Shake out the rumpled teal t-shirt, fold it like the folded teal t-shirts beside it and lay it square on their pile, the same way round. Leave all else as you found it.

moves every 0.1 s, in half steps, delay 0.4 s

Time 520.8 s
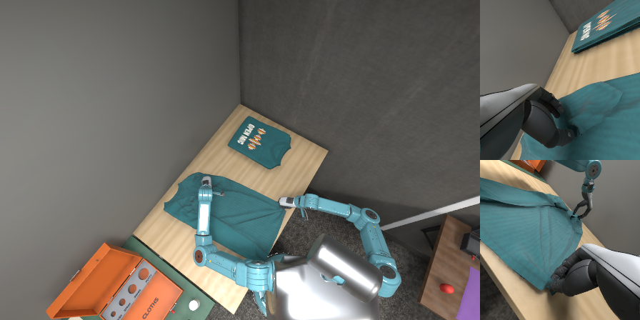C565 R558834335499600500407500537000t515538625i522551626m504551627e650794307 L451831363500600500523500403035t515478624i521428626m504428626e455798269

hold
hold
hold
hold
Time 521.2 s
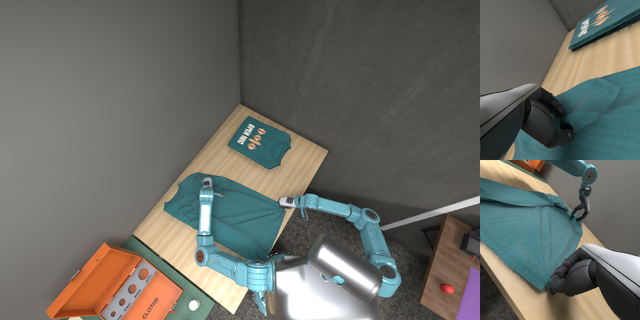C565 R558834335499600500407500537000t515538625i522551626m504551627e650794307 L452835364500600500523500403035t515478624i521428626m504428626e457800269

Lt500496500i500505500m500505500
Lt500495500i500506500m500506500
Lt500495500i500506500m500506500
Lt500496500i500506500m500506500
Lt500496500i500506500m500506500
Lt500496500i500506500m500506500
Lt500496500i500507499m500506499
Lt500496500i500507499m500506499
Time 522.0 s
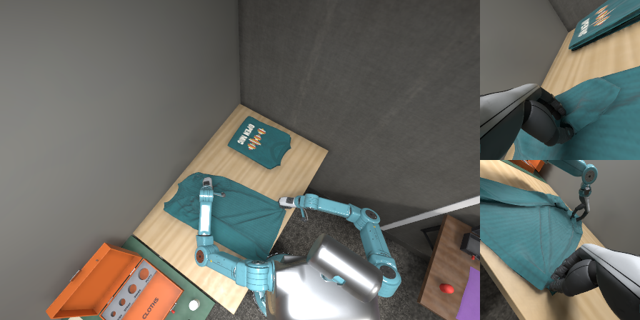C565 R558834335499600500407500537000t515538625i522551626m504551627e650794307 L452835364500600500523500403026t515474624i521433626m504433626e457800269

Lt500496500i500506500m500505500
Lt500496500i500504500m500504500
Lt500496500i500505500m500505500
Lt500495500i500505500m500505500
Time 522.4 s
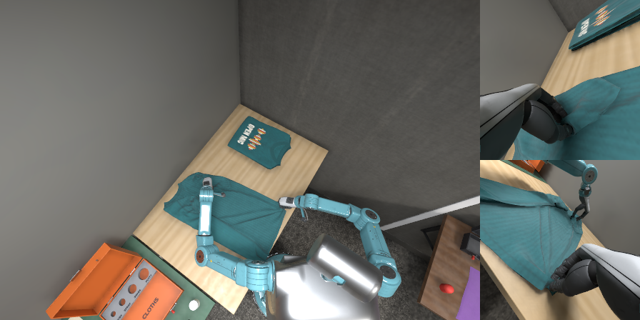C565 R558834335499600500407500537000t515538625i522551626m504551627e650794307 L452835364500600500523500403014t515469624i521441626m504440626e457800269

Lt500495500i500505499m500505500
Lt500494500i500506499m500505500
Lt500493499
Lt501486495i499510496m500504497
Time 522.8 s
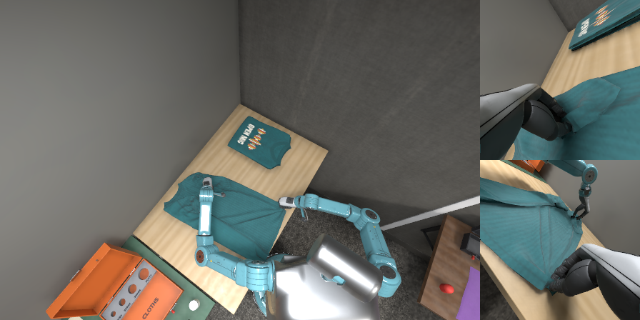C565 R558834335499600500407500537000t515538625i522551626m504551627e650794307 L452835364500600500523500403003t516465624i521447626m504446625e457800269

Lt503469487i497520491m501510494
Lt506456476i496528484m501515491
Lt506455474i496528483
hold
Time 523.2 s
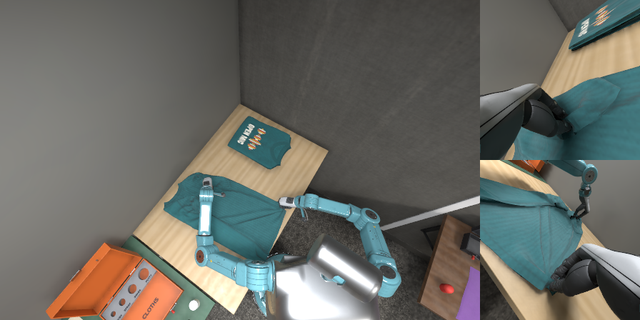C565 R558834335499600500407500537000t515538625i522551626m504551627e650794307 L452835364500600500523500403000t515464626i521449626m504451626e457800269

hold
Li496528484
hold
L498490498t507456475
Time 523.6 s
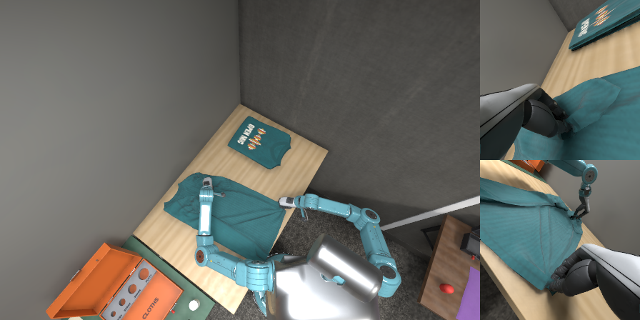C565 R558834335499600500407500537000t515538625i522551626m504551627e650794307 L452835364500600500523500403000t514463625i522452625m505452625e457800269

L496480496t507455474i496528483m501515491
L496474496
L496472496
L494472496
L494474496
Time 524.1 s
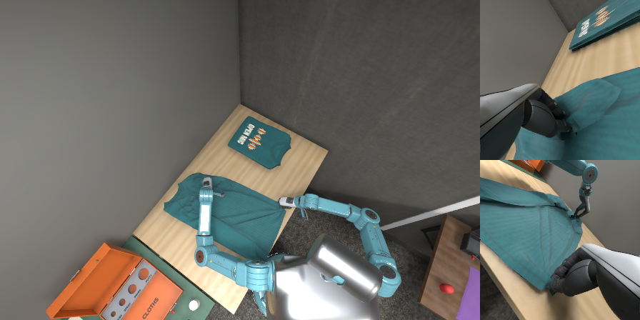C565 R558834335499600500407500537000t515538625i522551626m504551627e650794307 L451834364500600500523500403000t514463625i521451625m504452625e457800269

L498482498498502500500
hold
L500500500
hold
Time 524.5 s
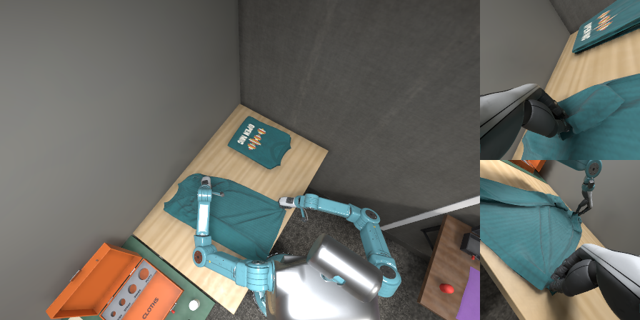C565 R558834335499600500407500537000t515538625i522551626m504551627e650794307 L450828363500600500523501403000t514463625i521451625m504452625e455798269

hold
hold
hold
hold
hold
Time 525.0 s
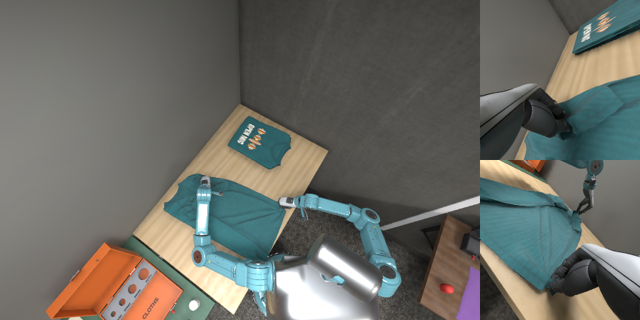C565 R558834335499600500407500537000t515538625i522551626m504551627e650794307 L450827362500600500522500402000t514463625i521451625m504452625e454797269

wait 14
R496492494500498500500 L494494496502500500500
R495484488500496500500 L490488490
R493478486500494500500 L489484487502500500500
R493480488500494498500 L489486487502500500500
R491480488500494498500 L489486487502500500500
R491480488500494500500 L489486487502500500500
R493480486500494500500 L489484487
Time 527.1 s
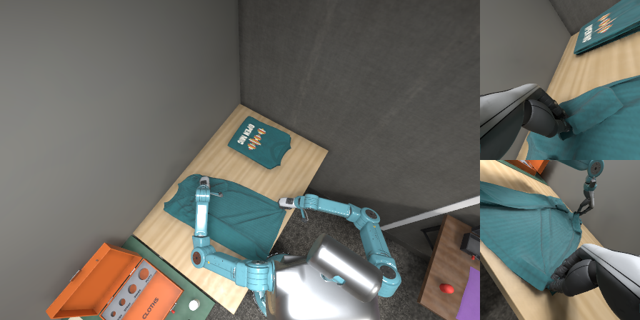C565 R557832333499600500407500536000t515538625i522551626m504551627e650793307 L449825361500600501522501402000t514463625i521451625m504452625e453796268

R493482486500494500500 L489486487502500500500
R489484481500492500500 L485490485504498500500
R485486477500490500500 L483496483504496502500
R485490475500488500500 L483498483504496502500
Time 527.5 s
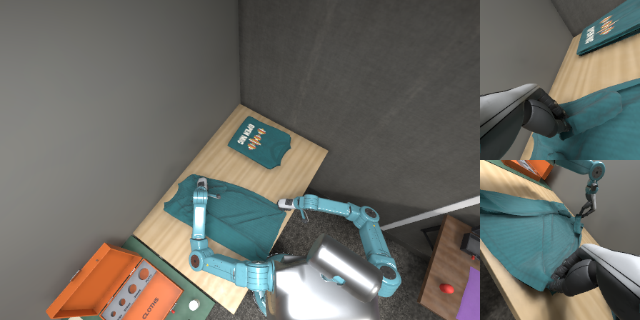C565 R555828330500600500405500531000t515538625i522551626m504551627e648791309 L446822359500600502522502403000t514463625i521451625m504452625e452795265

R485492475500488500500 L483498483
R485492475500488500500 L483498483502496500500
R485490475500488500500 L483498483504496502500
R485490475500488500500 L483500483504496502500
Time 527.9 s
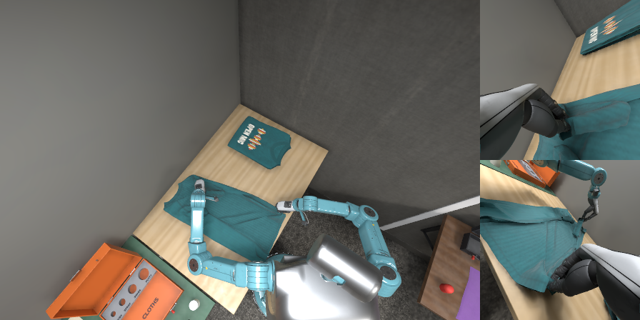C565 R552825325500600500403500524000t515538625i522551626m504551627e646790310 L443820355499600505524505403000t514463625i521451625m504452625e450794260

R485492475500488500500 L483500483
R485500475498488500500 L483504483502498500500
R485506475498486500500 L485510485504498500500
R485510475500484500500 L485512485504496500500
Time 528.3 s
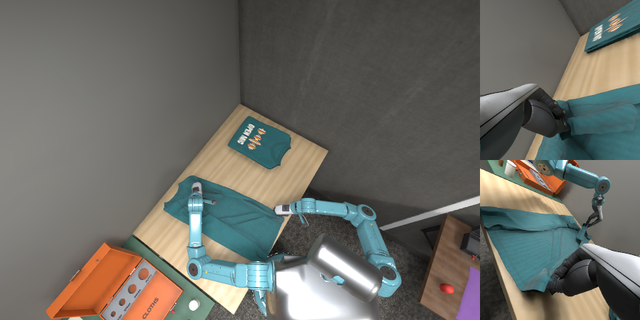C565 R550823321500600500401500516000t515538625i522551626m504551627e644790311 L440820352498600507526508404000t514463625i521451625m504452625e450795257

R485510475500484500500 L485512485504496502500
R485510475500486500500 L485512485
R485512473500486500500 L485512485502498500500
R485512473500484500500t506545474 L485512485504498500500
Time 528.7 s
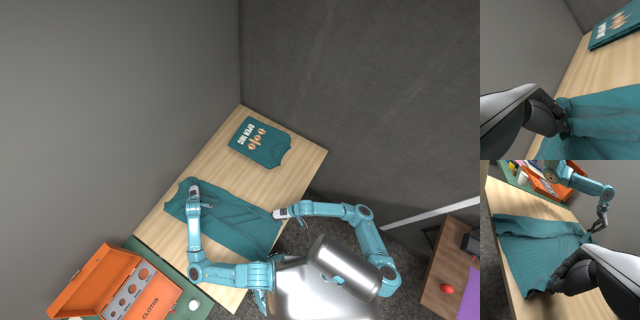C565 R546823315500600500400500506000t515538625i522551626m504551627e641790311 L436821348497600510528510405000t514463625i521451625m504452625e450796252

R487510475500484500500 L487512485504498502500
R489514479500488500500 L487514487
R491518484500490500500 L488516489502498502500
R491520486500492500500 L490518490502496500500
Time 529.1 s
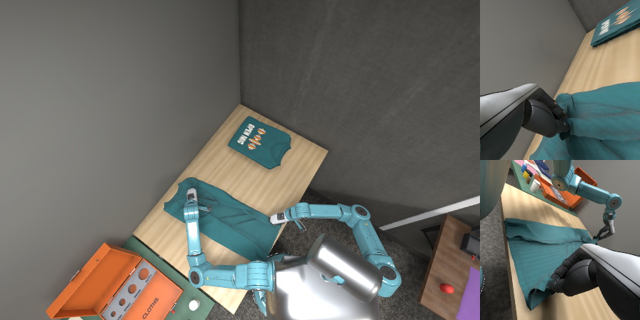C565 R543825310500600500400500495000t515538625i522551626m504551627e638791311 L433823345497599512530512405000t514463625i521451625m504452625e452799249

R493520486500492500500 L492518492502496500500
R493522486500492500500 L490518492502498500500
R493522488500492500500 L490518490502498502500
R491520488500492500500 L490518490504498502500
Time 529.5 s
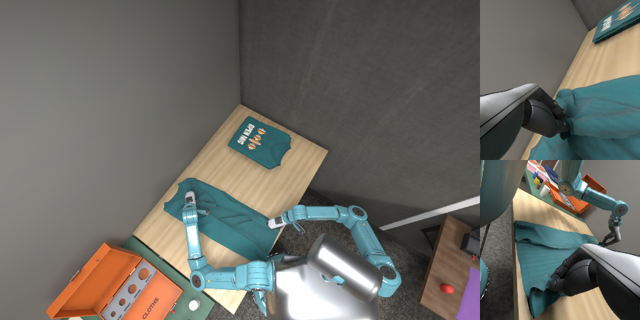C565 R541829306500600500401500486000t515538625i522552626m504551627e635792310 L430827343495599514531515406000t514463625i521451625m504452625e453801245

R491518486500492500500 L492516492
R496512490 L494510494500498500500
R500506498
L500500500
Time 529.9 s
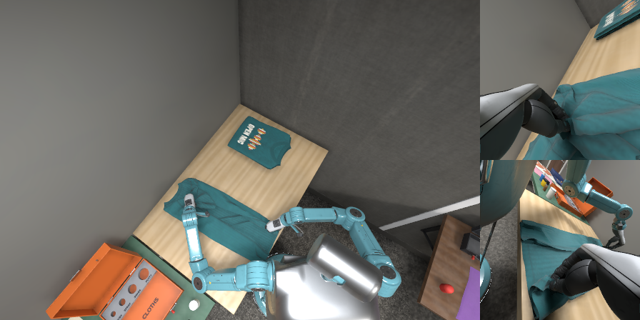C565 R539833303500600500402500481000t515538625i522552626m504551627e633794309 L428830341494599515533516407000t514463625i521451625m504452625e455803243

hold
hold
hold
hold
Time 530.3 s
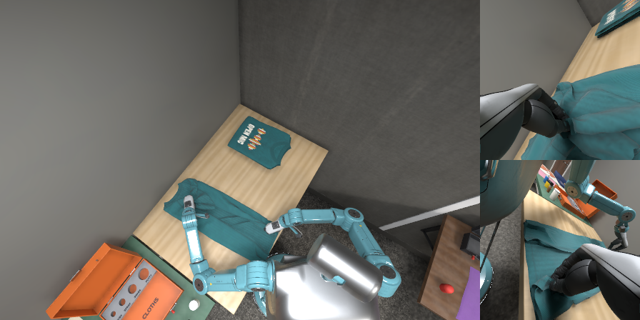C565 R538835301500600500402500478000t515538625i522552626m504551627e632795308 L427832340494599516534517407000t514463625i521451625m504452625e456804242

L500500502
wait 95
R498492498500494500500
R498484496500490500500 L500500498
R498482494500490500500 L498500498
R498482492500488500500 L498500498
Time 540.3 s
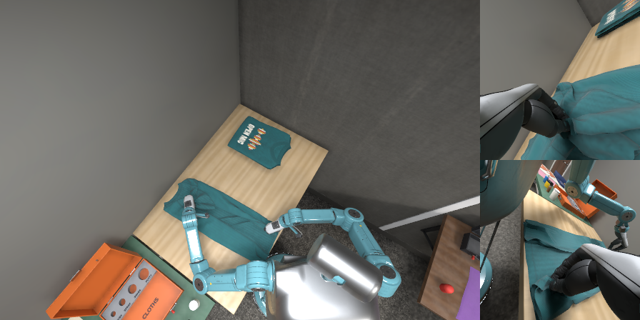C565 R538835301500600500402500478000t515538625i522552626m504551627e632795308 L427832340494599516534517407000t514463625i521451625m504452625e456804242

R498482494500488500500 L498500498
R498484494498488500500 L498500498
R495492488498488500500 L498500498
R491502484500486500500 L498502498
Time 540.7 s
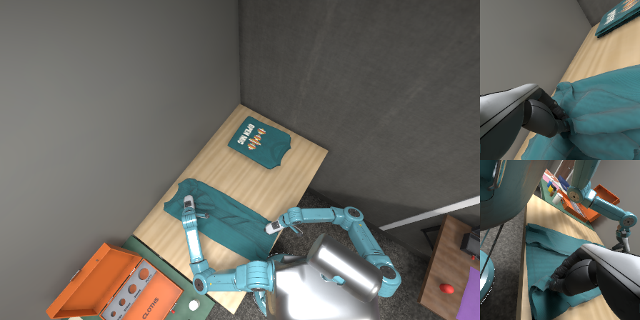C565 R538832300500600500404500472000t515538625i522552626m504551627e631794309 L427832340494599516534517407000t514463625i521451625m504452625e456804242

R489506479500484500500e484490503
R487508479500484500500e484484507 L498502498
R489508479500484500500e484484507 L498502498
R489508479500486500500e484490503
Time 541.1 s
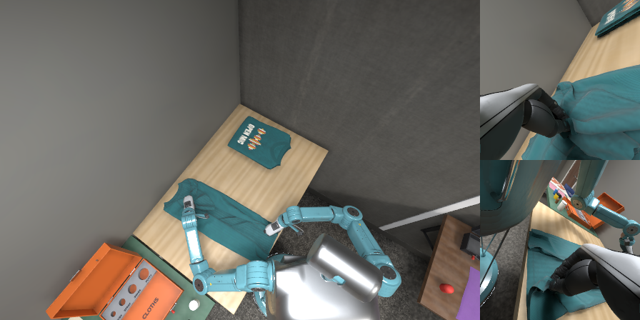C565 R537830298500600500407500463000t515538625i522552626m504551626e629792310 L427832339494599516534517407000t514463625i521451625m504452625e456804241

R491512484500488500500e486498499 L498504500
R493520486500492500500e490506496 L496506500
R493524486500494500500
R495522488500494500500 L498502498
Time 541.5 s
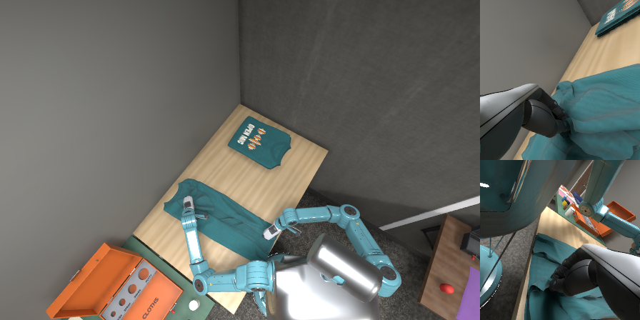C565 R535832294500600500412500452000t516538625i522552626m504551626e626790311 L426833339494599516534517407000t514463625i521451625m504452625e456804241

hold
R500504498
hold
hold
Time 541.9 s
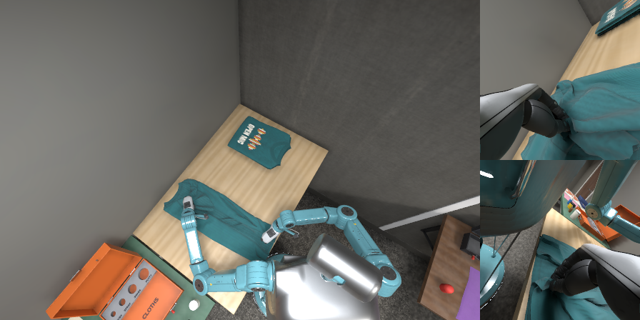C565 R533836291500600500415500447000t516538625i522552626m504550626e623790310 L426834339494599516534517407000t514463625i521451625m504452625e456804241

hold
R500500500500498500500
R500494502 L502494504502500500500
R504480506 L506478510502502500500
R508468510 L507464514
R507464512 L509460516
